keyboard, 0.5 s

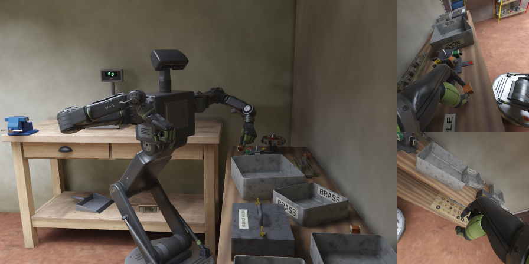R -139 347 1348, -1 100 1, 98 1 -20, 13, tips 15 27 124, 15 67 126, 7 43 74, -10 40 66, -21 39 60. L 237 495 1904, -33 94 -7, -20 0 98, 9, tips 15 -29 124, 15 -62 125, 7 -45 63, -10 -42 56, -22 -42 51. Base. Camera 562, 0 21 98, 100 2 0

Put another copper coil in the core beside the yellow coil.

R> x1 L> r5 x9
